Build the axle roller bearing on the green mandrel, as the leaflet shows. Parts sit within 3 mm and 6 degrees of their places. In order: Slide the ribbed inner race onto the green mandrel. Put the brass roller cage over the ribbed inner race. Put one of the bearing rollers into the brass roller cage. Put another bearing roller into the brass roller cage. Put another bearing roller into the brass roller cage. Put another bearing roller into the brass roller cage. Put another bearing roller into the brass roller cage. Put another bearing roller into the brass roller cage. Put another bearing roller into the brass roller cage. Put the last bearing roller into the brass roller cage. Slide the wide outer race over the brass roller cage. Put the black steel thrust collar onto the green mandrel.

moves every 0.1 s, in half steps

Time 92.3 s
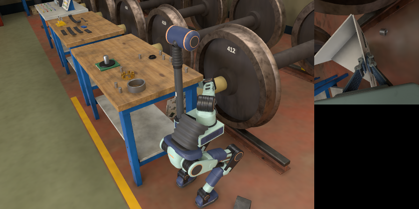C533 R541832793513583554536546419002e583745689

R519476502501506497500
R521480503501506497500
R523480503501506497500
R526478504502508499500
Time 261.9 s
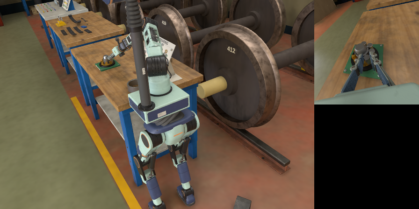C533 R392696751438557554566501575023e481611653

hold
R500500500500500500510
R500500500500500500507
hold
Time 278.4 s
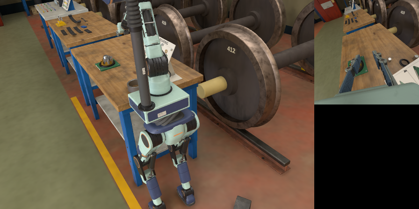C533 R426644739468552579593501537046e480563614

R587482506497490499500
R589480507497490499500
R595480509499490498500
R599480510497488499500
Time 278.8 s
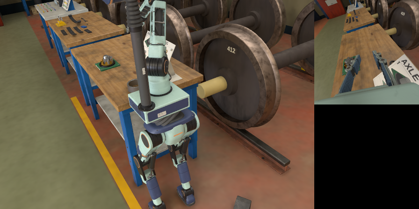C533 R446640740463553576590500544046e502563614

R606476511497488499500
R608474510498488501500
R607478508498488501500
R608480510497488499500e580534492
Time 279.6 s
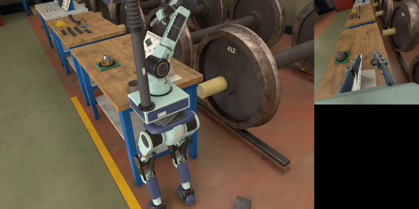C533 R489633744452556568582500557046e537577612

R572576513497492499500
R552592512500494500500
R535600510e546566523
R525606511500498500500e539568524
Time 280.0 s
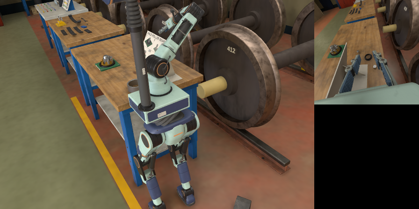C533 R504654747448557564578501562046e547591618

R516606510e529566524
R510606507499498498500e522564523
R505608506
R503594507
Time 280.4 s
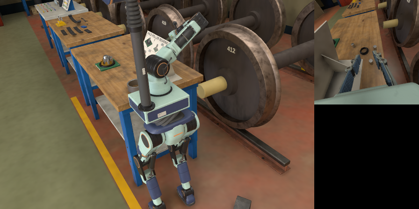C533 R506677749447558563577501564046e553606623

R500574504
R499552503
R499530503
R498514501
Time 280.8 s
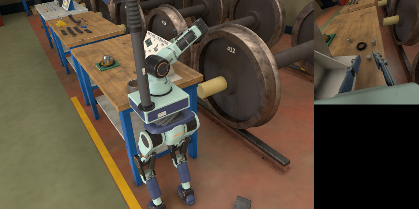C533 R506690750448558563577500564046e554614626

hold
R500500500
hold
hold
hold
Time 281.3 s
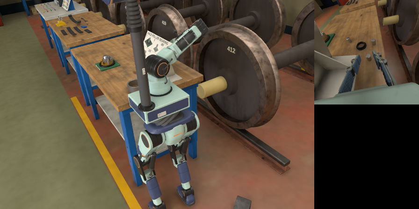C533 R506690750448558563577500564046e554614626

R494512507
R489524514
R485536520
R482540524
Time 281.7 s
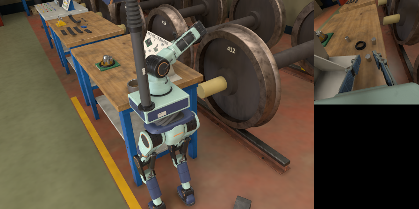C533 R504695753448558563577501564046e552618629

R484538523
R486534517
R490522511
R493512508
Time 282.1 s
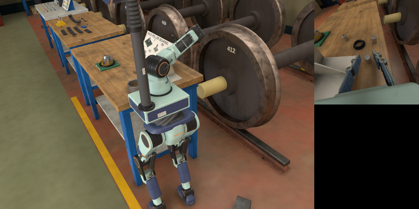C533 R501702757448558563577500564046e550624634

hold
R500502500
R500500500502500499460
R500500500502500499460
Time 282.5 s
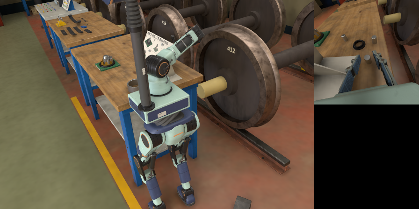C533 R500703757448558563577500564046e549625634

R500500500500500500460
R500500500500500500460
hold
hold
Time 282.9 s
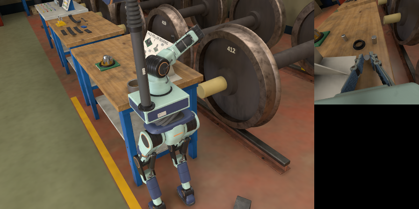C533 R500703757448557563577500564023e549625634

hold
hold
R500480500
R500456500
R499424498e499452487
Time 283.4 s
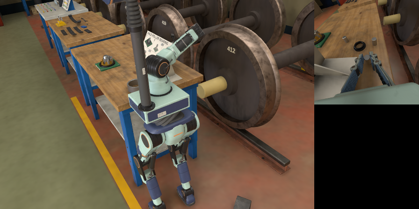C533 R501699757448557563577500564023e549621634

R498406496
R498392496
R494392496
R491388495
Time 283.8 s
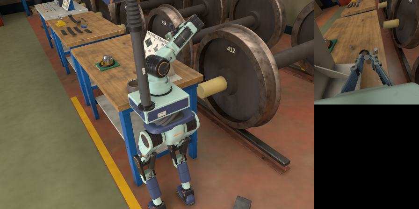C533 R500676757448558563577500564023e547606630

R492390493
R489392490e480442476
R486390489e479444474
R479392483e475442474
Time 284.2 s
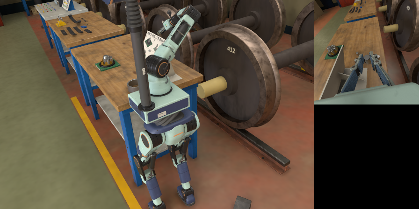C533 R498652754448558563577500564023e542592624

R473394479e471440471
R464402470e471442465
R456414461e470442459
R438440447e471442452
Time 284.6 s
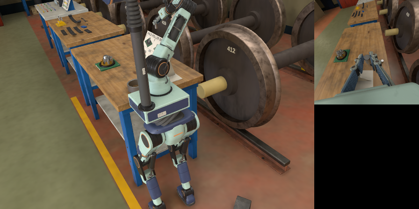C533 R490631748448557564577500563023e535579616

R424468436498500501500e474444448
R418494432e474452448
R417508430e474460453
R416514428e473464455
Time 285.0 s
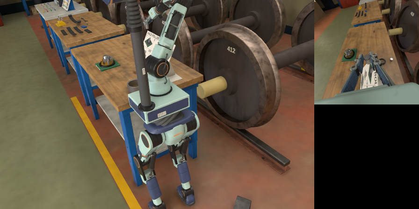C533 R475627735448557564578500563023e529568605

R416514428e472466458
R416514428500500500500e468468460
R417512430e465470463
R416512428e462472465
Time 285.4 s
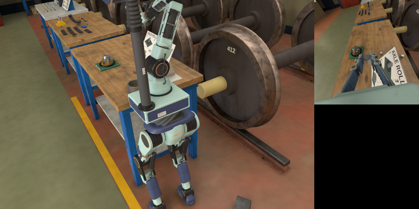C533 R455630717449557564578500562023e522560596

R416514428e461476467
R416514428e459478468
R416514428e455478470
R419522429e455482474
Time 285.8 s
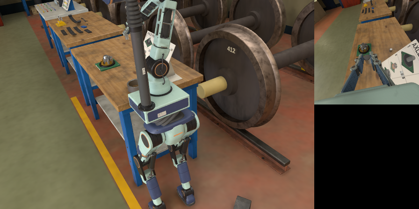C533 R436633701449557564578500563023e513555588

R423532434497500499500e458488484
R432546443
R443556453
R463556468
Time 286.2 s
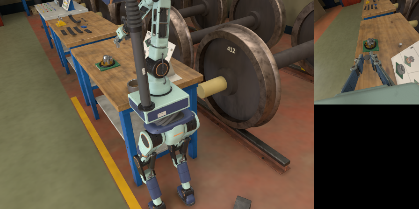C533 R423641689449558564578500562023e505553588

R477554478
R484552483
R485554487500500500500
R489556490e505522559
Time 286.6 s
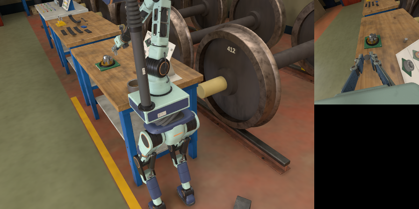C533 R417655684449558564578500562023e506557599

R492556493e506526561
R496554495e508532560
R496556495e509536562
R497552497e507538558
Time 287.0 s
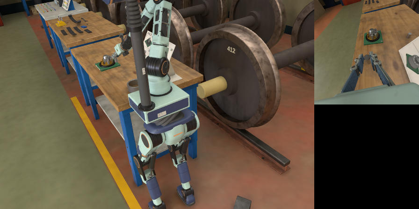C533 R415668683449558564578500562023e507564613

R499548498e505538555
R502536499e504528538
R502522499e501518522
Re501508506
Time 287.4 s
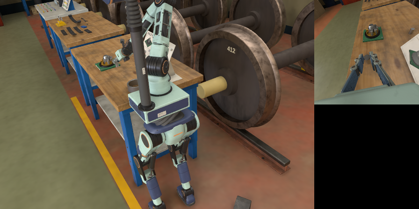C533 R415676683449558564578500562023e508570622

R499502498
hold
R500498500501500502500
hold
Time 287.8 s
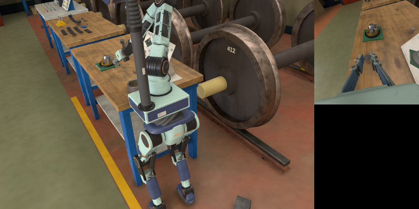C533 R415676683449558564578500562023e509571623

hold
hold
R500500500
B499502500
B498507500
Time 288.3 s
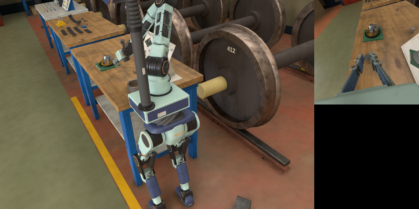C533 R415676683449557564578500562023e509571623

B497514500
B496519500
B495523500
B494527500
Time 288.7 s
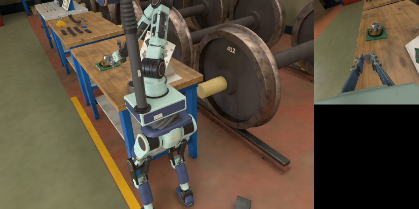C533 R410676679449557564578500562023e503571618

B494531500
B493533500
B492535500
B492535500
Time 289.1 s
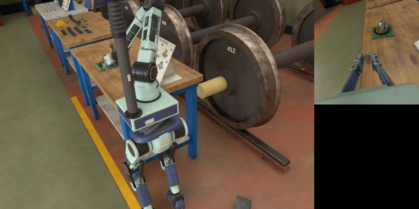C533 R398676668449557564578500562023e492571608

B493535499
B493535499
B493533500
B493530500
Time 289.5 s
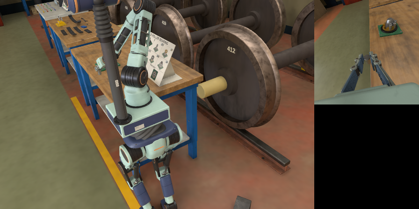C533 R386676658449557564578500562023e480571598

B494526500
B495522500
B496518500
B498513500
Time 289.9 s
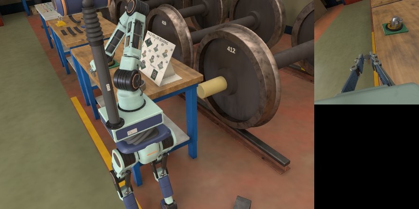C533 R378676651449557564578500562023e472571591

B499507500
hold
B500502496
B500505490
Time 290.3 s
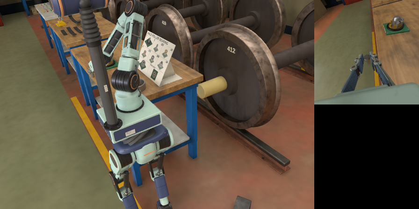C533 R377676650449557564578500562023e471571590

B500508485
B500511480
B500514475
B500516469
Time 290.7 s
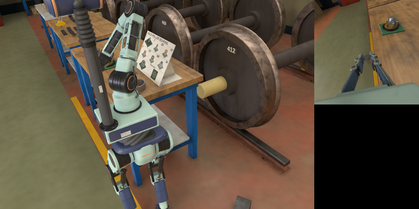C533 R380676652452557567581500558023e470571587

B501519464
B501521460
B501523456
B501526451
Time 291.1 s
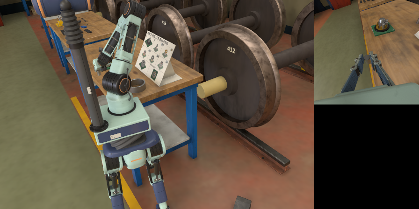C533 R388676657461557572588500547023e469571580

B501528446
B502530443
B502531440
B502533437
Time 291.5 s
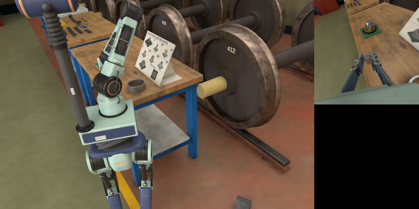C533 R399676661474557578595500531023e466571572

B502535433
B502536431
B502537430
B503537429
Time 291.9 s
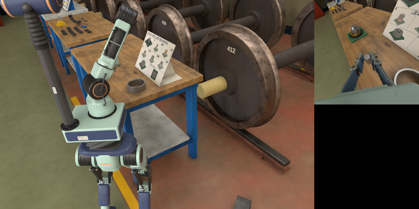C533 R412676664489557581599500513023e460571563

B503538426
B503539425
B503540425
B503539426
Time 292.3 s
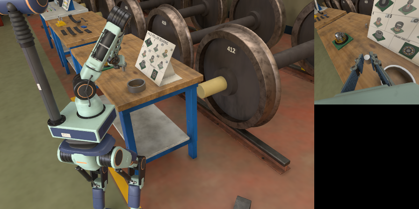C533 R430676663510557581599500488023e452571554

B502539425
B502538427
B503538427
B503537429
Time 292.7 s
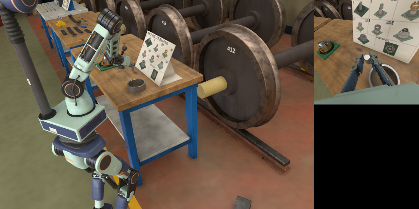C533 R443676660526557578595500468023e442571548

B502536430
B502535433
B502533437
B502532440
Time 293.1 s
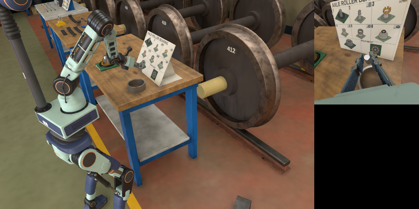C533 R458676652543557570585500447023e432571544

B502530442
B501528446
B501526450
B501524454
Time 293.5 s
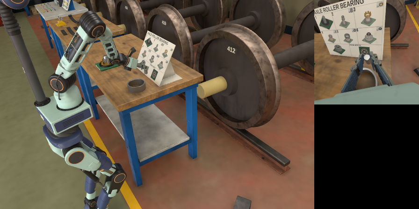C533 R467676645554557561575500434023e424571543

B501522458
B501519464
B501516469
B500514473
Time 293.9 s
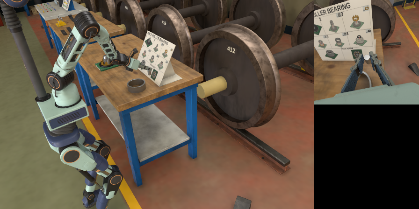C533 R472676640560557555567500426023e418571543

B500511478
B500508484
B500505490
B500503495
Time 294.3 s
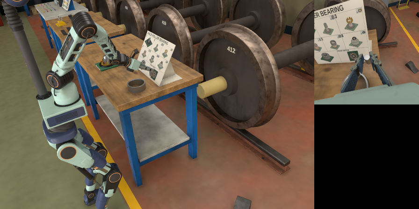C533 R475676636564557551562500422023e415571543

B500502499
B500505500
B500509500
B500514500
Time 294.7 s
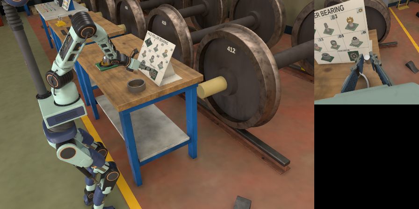C533 R474676638564557551562500422023e414571544

B500518500
B501522500
B501526500
B501529500
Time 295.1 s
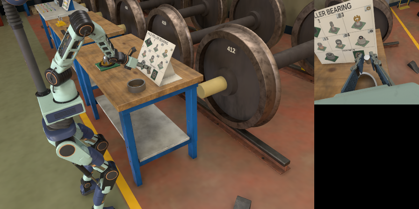C533 R470676646564557551562500422023e410571553

B501531500
B501533500
B500535500
B500536500
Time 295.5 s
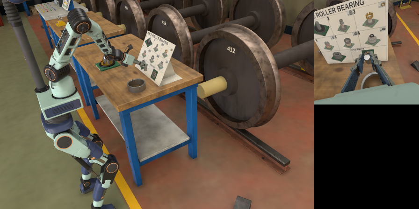C533 R463676659564557551562500422023e403571566

B501536500
B501538500
B501537500
B501537500
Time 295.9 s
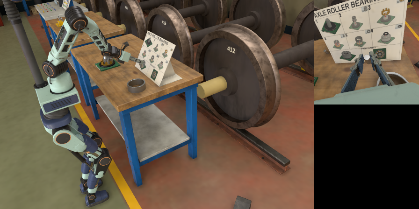C533 R456676674564557551562500422023e396571580

B501535500
B501533500
B501530500
B501527500
